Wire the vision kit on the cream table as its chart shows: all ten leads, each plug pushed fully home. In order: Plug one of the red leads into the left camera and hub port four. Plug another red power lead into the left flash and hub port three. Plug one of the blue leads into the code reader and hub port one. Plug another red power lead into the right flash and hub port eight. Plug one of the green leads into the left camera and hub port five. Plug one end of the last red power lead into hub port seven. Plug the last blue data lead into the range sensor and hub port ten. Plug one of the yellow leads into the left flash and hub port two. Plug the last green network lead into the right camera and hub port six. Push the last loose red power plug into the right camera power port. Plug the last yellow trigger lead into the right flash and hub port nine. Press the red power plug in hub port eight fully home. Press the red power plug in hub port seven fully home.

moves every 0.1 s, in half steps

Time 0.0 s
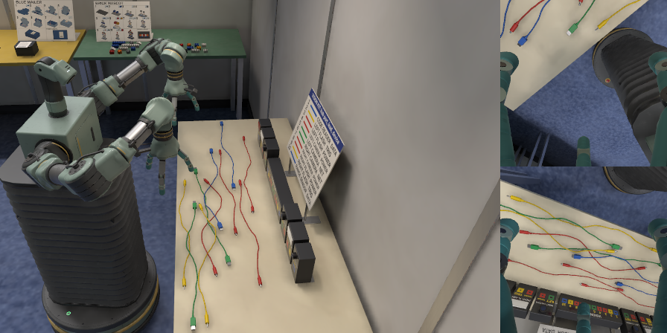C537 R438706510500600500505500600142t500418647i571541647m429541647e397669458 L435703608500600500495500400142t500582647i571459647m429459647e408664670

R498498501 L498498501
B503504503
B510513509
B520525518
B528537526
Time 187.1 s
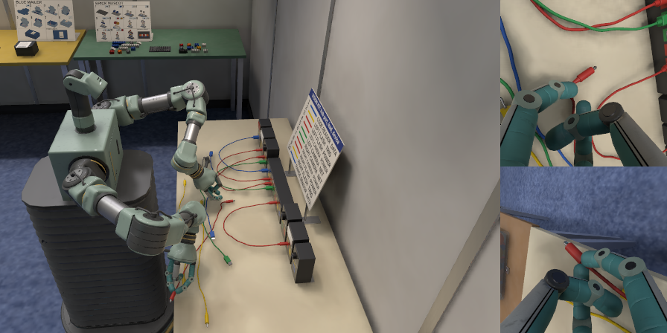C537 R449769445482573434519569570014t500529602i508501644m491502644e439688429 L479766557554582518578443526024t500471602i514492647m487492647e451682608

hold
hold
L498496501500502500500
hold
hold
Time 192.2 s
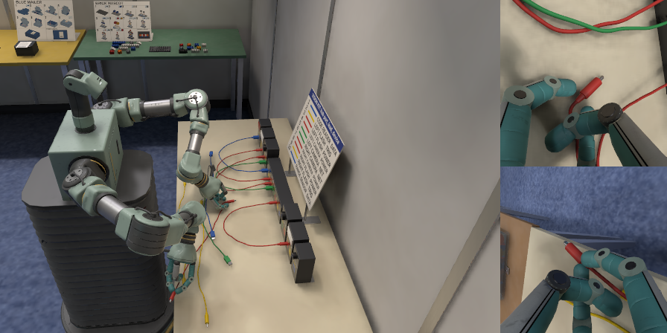C537 R448769445482573434519569570014t500529602i508501644m491502644e439688429 L485777559559578518575438523031t500472600i519493643m479493644e454691607

L498504501503494491500t500500501i494499503m512499502
L499506503503494491500
Lt500499502i491500501m509500500
Li490497500m506498500
L499502504500500500500i492494501m501496501
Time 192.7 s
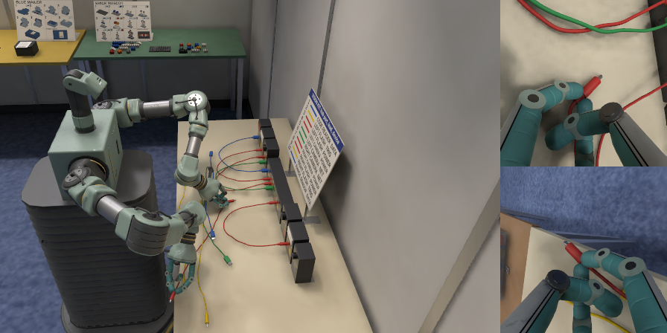C537 R448769445482573434519569570014t500529602i508501644m491502644e439688429 L485777559562575521571434524017t500472602i511497645m490496644e454691603

Li496491501m496493501
Li501487502m492491502
Lt500500499i490498496m507500498
Lt500501498i480504488m516504493
hold
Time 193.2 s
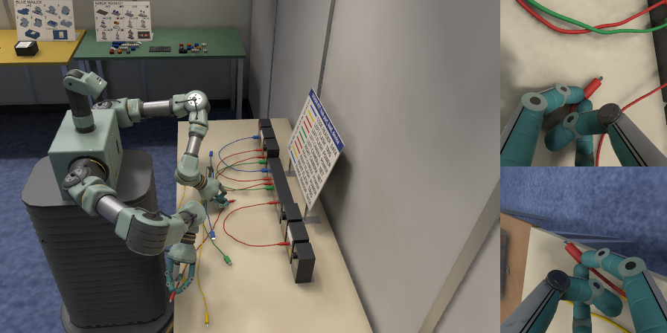C537 R448769445482573434519569570014t500529602i508501644m491502644e439688429 L485777559562575521572434524015t500472601i506496644m489496644e454691603

Li483504489m514502494
Lm514500495
Lt500500501i484502490
L499500503t500499502
hold
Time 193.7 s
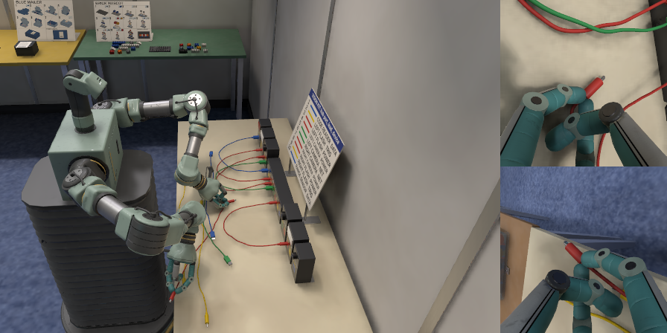C537 R448769445482573434519569570014t500529602i508501644m492502644e439688429 L485777559562576521572434524014t500472602i505497643m490497644e454691603

hold
hold
hold
hold
R502498514 L503488501
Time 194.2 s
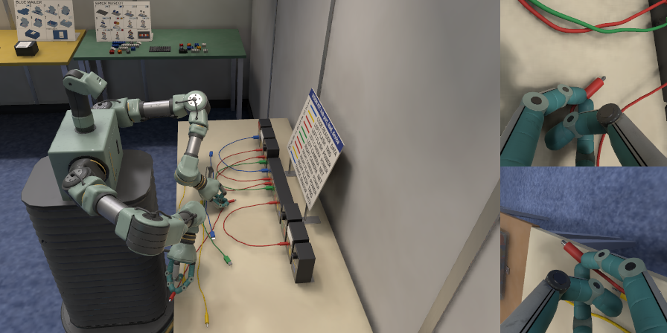C537 R448769445482573434519569570013t500529602i507502644m493502644e439688429 L485777559562576521572434524014t500471602i505497642m490497645e454691603

R507498529501496497500 L509476501
R515498548501492497500 L527466500498502501500
R522498560501486497500 L544464500499502503500
R525500565500484500500 L558470498499504504500
R527500563500484500500 L563474499499504504500
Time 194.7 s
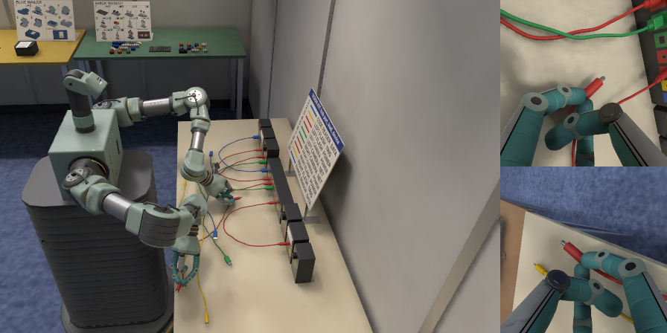C537 R452769454487573433515568572013t500529602i507502644m493502644e445688435 L492772558561577520573436523014t500471602i505497643m489497645e453688605

R522500554500486500500 L558480498499504503500
R519498544500488500500 L547484497497504503500
R509498529 L529490499
hold
hold
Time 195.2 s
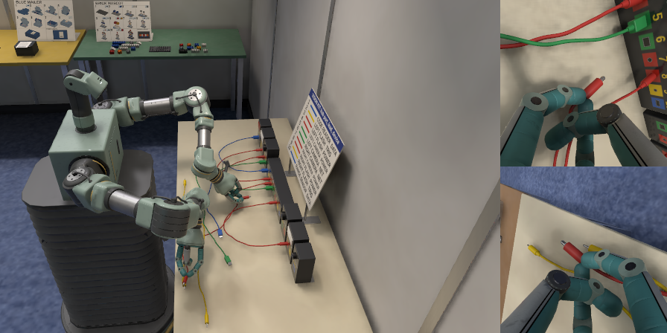C537 R456770461491573432510568572013t500529602i507502644m492502644e450689443 L500770558560578518575437522014t500471602i505497643m489497645e453689607

L498496501
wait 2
R503498516500496500500 L515492501500504500500
R506500532500490500500 L534488502501506502500
R511502553500484500500 L559484500499510503500
R513506565500480500500 L574482501499514504500
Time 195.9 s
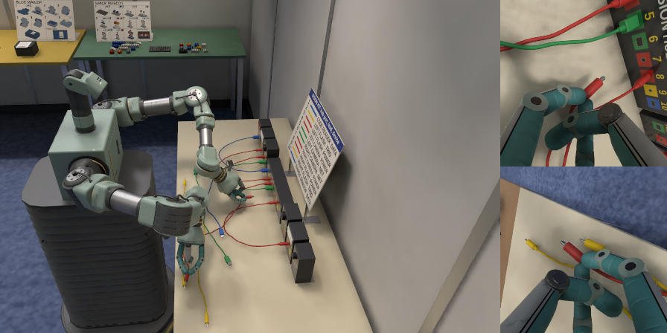C537 R457770465493573432507568573013t500529602i507502644m492502644e453689446 L504769557560578516576438520014t500471602i505497643m489497645e453689608

R512514570500478500500 L580486501499518504500
R510524564500478500500 L580490500499520503500
R506528551502482499500 L569496499498516501500
R502530533502488499500 L555500501500512500500
R500520519 L534500502
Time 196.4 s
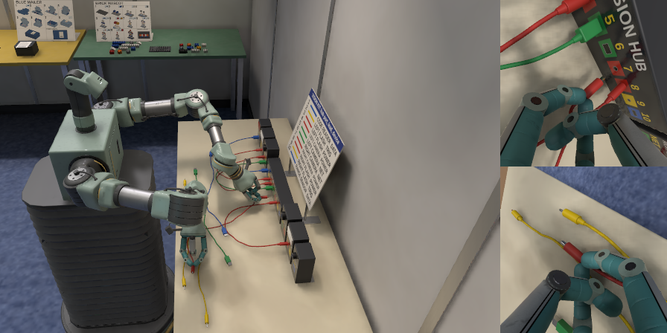C537 R460775476503573432497568573013t500529602i507502644m492502644e459693457 L519768557559580509579440512014t500471602i505497643m489496645e454693609

L517498501499504498500
hold
hold
hold
L501500504
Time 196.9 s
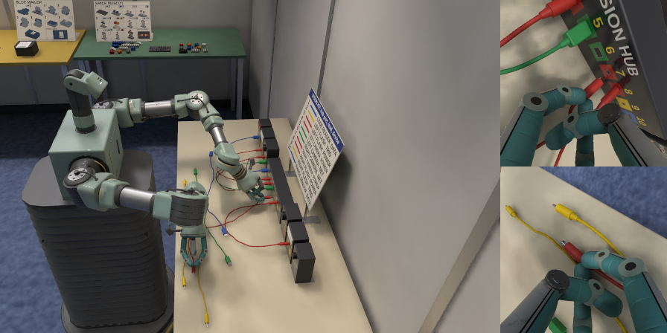C537 R460776477503574432497568573013t500529602i507502644m492502644e459694458 L522768557560580508579440511014t500471602i505497643m489496645e454694609

L506502504
L508502504
L508500504
L508496504499500503500
L509492503499500504500
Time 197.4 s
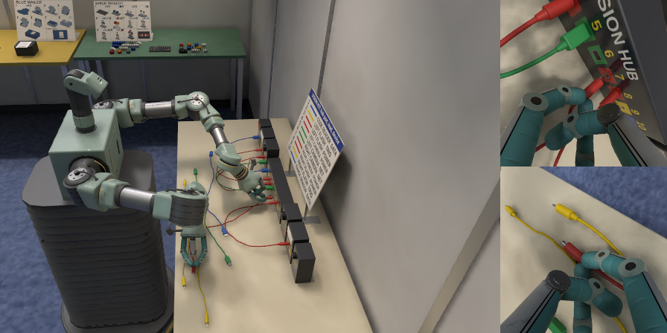C537 R460776477503574432497568573013t500529602i507502644m492502644e459694458 L523769557560580508579440511014t500471602i505497643m489496645e454695609

L511492503
L511492503499500504500
L514494504
L514494506
hold
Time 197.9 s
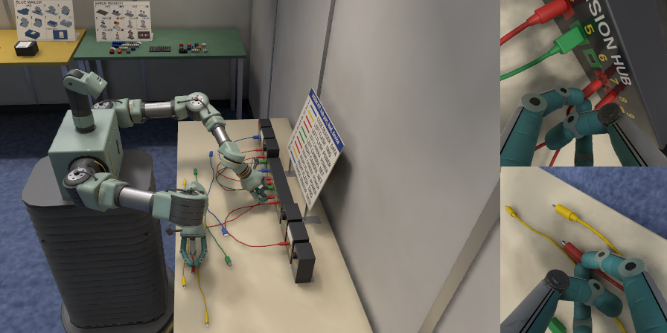C537 R459776477503574432497568573013t500529602i507502644m492502644e459694458 L525768557557582508581442511016t500471602i505494643m490495645e454696608

hold
Lt500501498
hold
hold
hold
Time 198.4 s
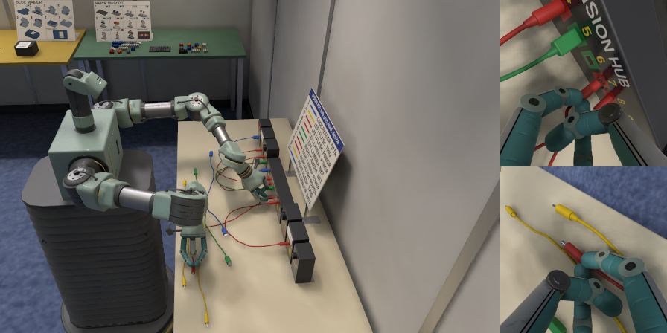C537 R459776477503574432497568573013t500529602i507502644m492502644e459694458 L526768558557582508581443511016t500472600i505493643m490493646e454696608

L509494503t500500501
L514492504t500499502
L518490505
L521492506
hold
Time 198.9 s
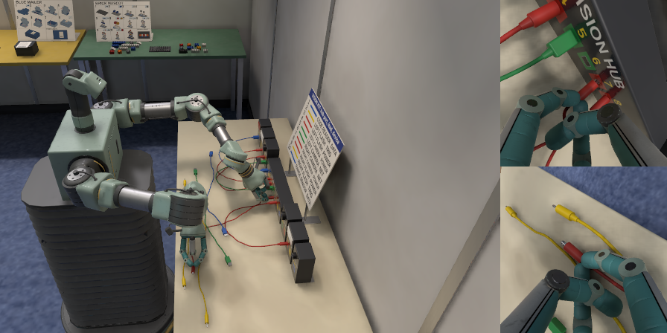C537 R459776477503574432497568573013t500529602i507502644m492502644e459694458 L527767557556582508581443511021t500471602i505489644m490490646e454696607

hold
hold
hold
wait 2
L515494508
L520492508
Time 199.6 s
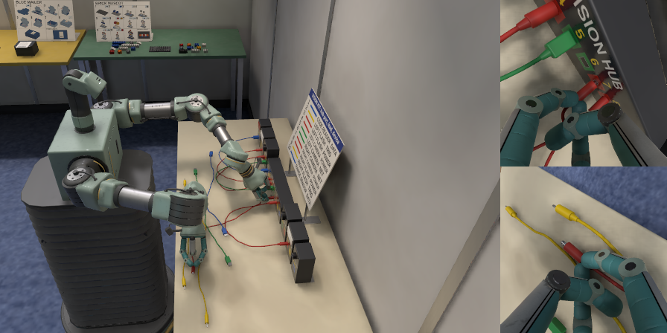C537 R459776477503574432497568573013t500529602i507502644m492502644e459694458 L527767557556582508582443511022t500471602i505487644m490488646e454696607

L521492508
L524492509
L526492508
L526492510
Lt500501498
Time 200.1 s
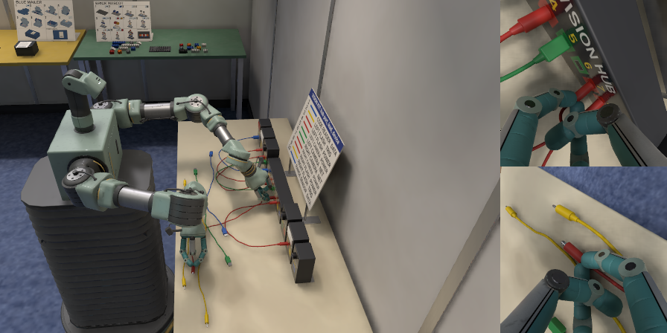C537 R459776477503574432497568573013t500529602i507502644m492502644e459694458 L529766558556583508582444511025t500471602i506485645m490485646e454696606

hold
hold
hold
R501500502 L509502508t500500501
L499506504t500499502e500500500
R501502502 L491508505e499496504
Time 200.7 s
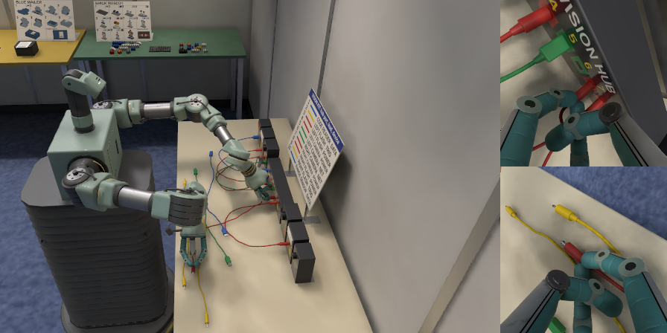C537 R459776477503574432497568573013t500529602i507502644m492502644e460695458 L529767558556583508582444511023t500472601i506487645m490486646e454696606

L488508502
R498500501 L490506503
hold
hold
hold
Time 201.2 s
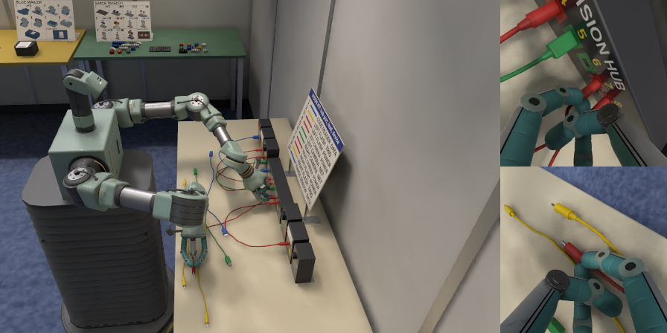C537 R460777477503574432497568573013t500529602i507502644m493502644e460695458 L527768558557582508581443511016t500471603i505494644m490493645e454695607

hold
hold
Li510494501m494497500
Li508495499m492495499
Li508495499
Li508495501m492495500
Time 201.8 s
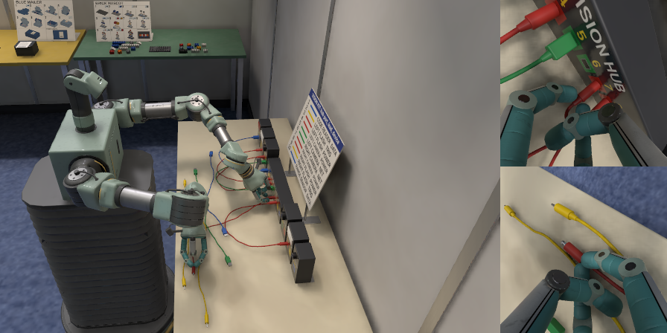C537 R460777477503574432497568573013t500529602i507502644m493502644e460695458 L527768558557582508581442511027t500471602i513490642m484490644e454695607

Li503500503m500500502
Li500502503m503502502
Lt500501499i498504503m504503502
Lt500501498
hold
Lm501501500
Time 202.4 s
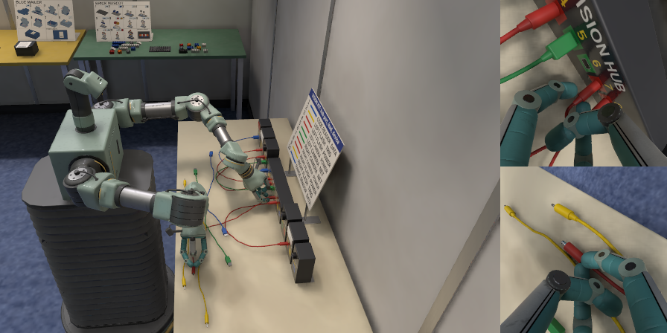C537 R460777477503574432497568574013t500529602i507502644m493502644e460695458 L527768558557582508581442511025t500472601i514491647m486491647e454695607

Lm501501500
Lt500500501m502502500
Lt500499502
Lm503502499
Ri510506500m490506500 Lm503502499
Ri509505499m491505499
Lm502502498
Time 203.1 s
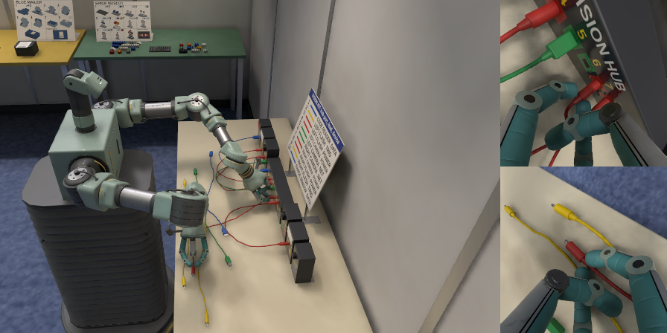C537 R459777477503574432497568573022t500529602i513506643m487505643e460695458 L527768558557582508581442511023t500471602i513492647m488493647e454695607

Ri508504502m493504502 Lm501501498
Rt500499499i502502503m499502503 Lm500501498
Ri499501503m501502503 Lm499500499
Ri492500502m502501503 Lm498499501
Ri489500500m502502502 Lm498499502
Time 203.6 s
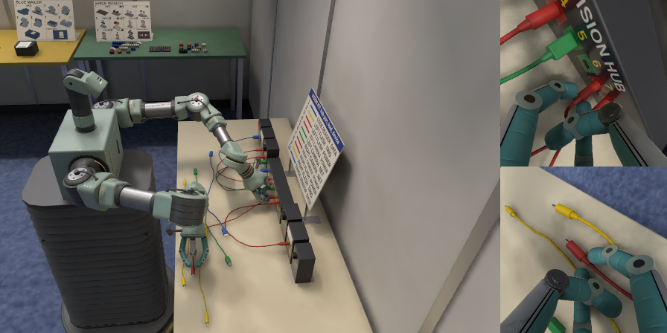C537 R459777477503574432497568573024t500528601i514506645m485506645e460695458 L527768558557582508581442511024t500471602i513492647m487493645e454695607

Ri488501500m503503503 Lm498498503
Ri494503502m503505503 Lm500499502
Rt500501501i502505503m503508503 Lm501500500
Ri511506503m501510502 Lm502501499
Ri511503500m500512501
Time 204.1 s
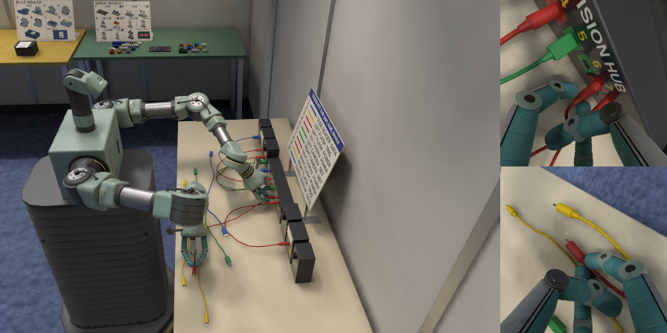C537 R460776477504574432497568573018t500528602i507506646m488505647e460694458 L527768558557582508581442511025t500471602i513492647m486491648e454695607

Lm501501499
Lm501501499
Rt500499498i503501501m496503499
R496500501m495503499 L496494501
R496486501t500499499i501501502m493504499 L488480502
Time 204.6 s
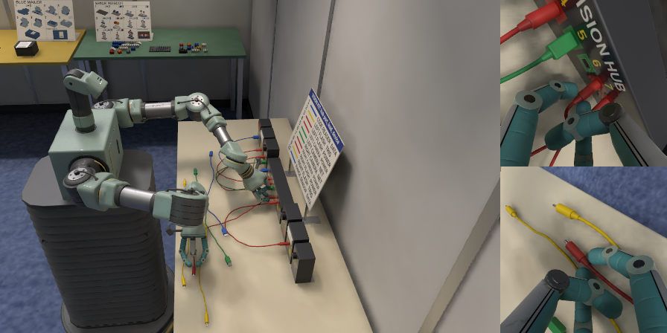C537 R460776477503573432497568573023t500528600i514506645m486507645e460694458 L527768558557582508581442511024t500471602i513492647m486492647e454695607

R497468505i501503504m493505501 L478462505
R502448512500498500500t500500501i500504503m497503502 L463442514499494498500
R503436522500496500500t500501501i498501500m502499501 L448432529501488497500
R507440527t500501502i498499498m505497501 L438438556503476495500
R508452531503494501500i499498498 L431452579504466494500
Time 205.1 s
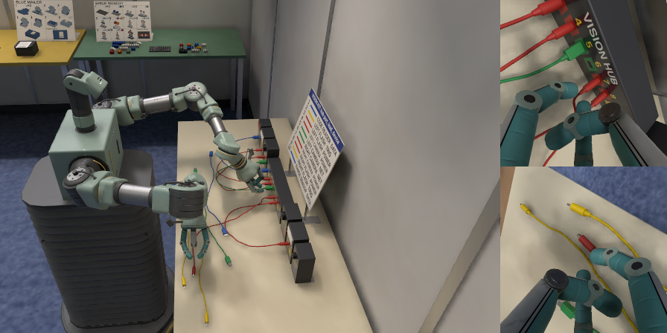C537 R460767480504574433495568574026t500529602i513509647m484509647e459688459 L519758563558580513579440517024t500471602i513492647m487492647e452686612

R510466530 L430468596504456494500
R512474532503494501500m502499500 L429476601504452492500
R513478534503494501500 L433482604504450492500
R514478536502492499500 L433482604504450492500
R514480537502492499500 L433484604504450492500
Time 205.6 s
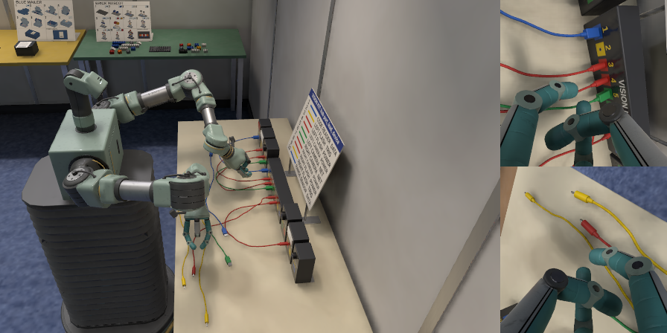C537 R463763486507575434492566575024t500529603i514508647m487508647e459684463 L506753583555577533566436539024t500471602i513492647m487492647e448677621

R512482538504492499500 L433484604506450492500
R513484540504492501500 L432486602504448494500
R515486541504492501500 L431490600503448495500e481478531
R520488548504490501500 L430496594499448498500
R523490558504490501500 L430500588498450501500
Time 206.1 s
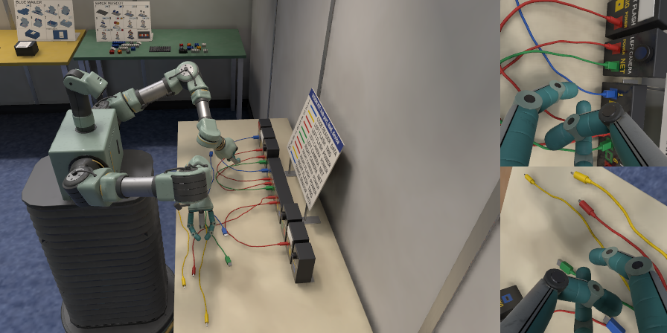C537 R467760494510577437487564576024t500529603i514508647m487507647e461682469 L493752603543574551547433557024t500471602i513492647m487492647e444672628

R525492563505488503500 L428506582494450502500
R528494567505488503500 L428508578492450502500
R528498567507486502500 L428512576492450502500
R528500567506486500500 L427512574491450505500
R525502565506486500500 L428512571491450505500
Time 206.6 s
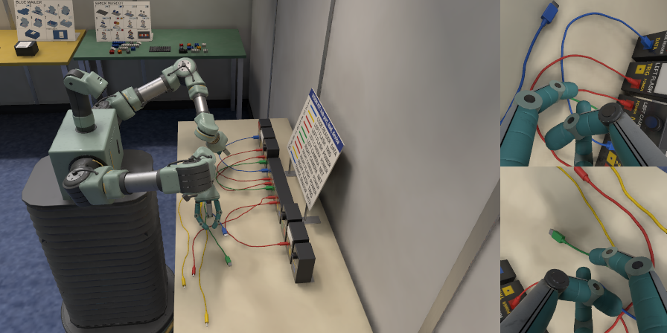C537 R472760506514579440480561577024t500529603i514508647m487507647e463682479 L480754617526577558528437572024t500471602i513492647m487492647e440673639

R525502565506488500500 L428514571491450505500
R525504565507488502500 L430518571491452505500
R527508565507488502500 L434524568493456504500
R525518563504490501500 L448532553494464502500
R522526562 L463542535496476501500
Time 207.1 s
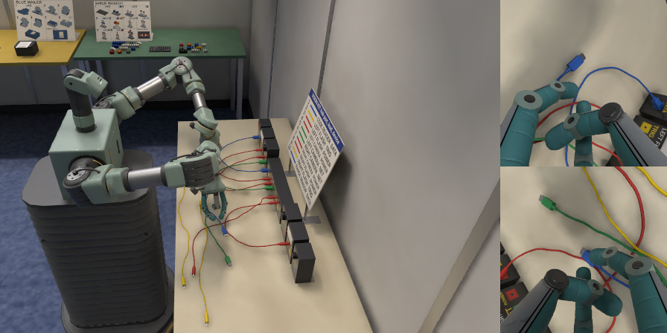C537 R479762521518581445473558577024t500529603i514508647m487507647e464684488 L466759632504582558504442581024t500471603i513492647m487492647e434677651

R515530554502496499500 L478544517498486501500
R511528541 L490542507
R505520523 L496528501
hold
hold
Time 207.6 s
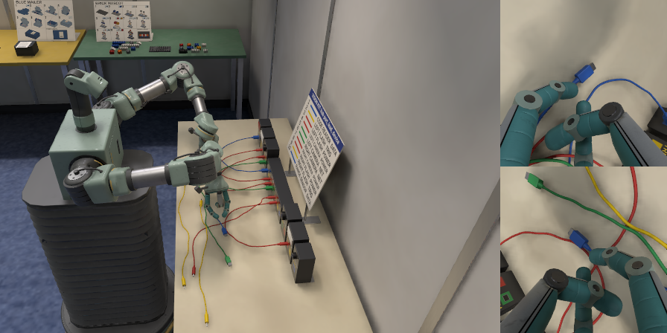C537 R481767527518582445472558577024t500529603i514508647m487507647e465688496 L464766634501582557501443582024t500471602i513492647m487492647e434683654

hold
hold
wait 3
R498498494 L498496494
hold
hold
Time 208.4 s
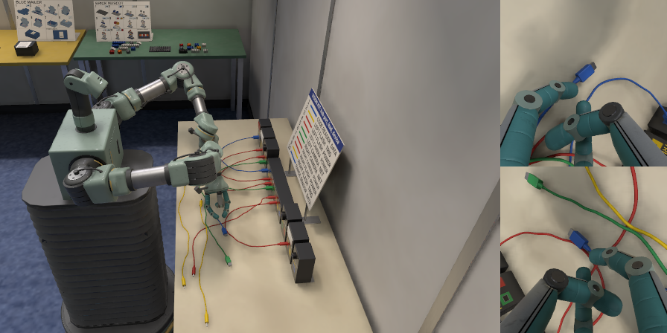C537 R481767527519582445472558577024t500529603i514508647m487507647e465688496 L464766633501582557501443582024t500471602i513492647m487492647e434683653

hold
R497498499
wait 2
R503510489497500497500 L499510503513500500500
R510522480492502496500 L498526507523500501500
R512534471492502496500 L497540511527500500500
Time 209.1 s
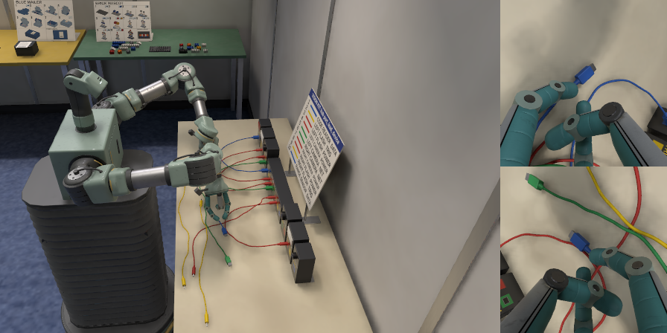C537 R482769526519580444473560576024t500529603i514508647m487507647e465689496 L464768634501578563501437578024t500471602i513492647m487492647e436683651

R514540470493502498500 L499546515521500500500
R508534474 L499538517
R504526480 L499528515
R500514485499502498500 L497516511
R494508489499504498500 L497508509
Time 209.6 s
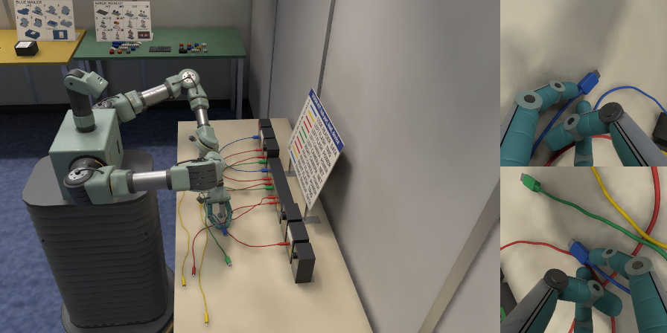C537 R483775521519579442475562575024t500529603i514508647m487507647e466693495 L464775637501573568501432573024t500471602i513492647m487492647e440688648

R488502489499510498500 L498504507
R482502489500514500500 L498504507
R479502488500518500500 L498504507
R478504490500518500500 L498504507
R484506490 L497504505
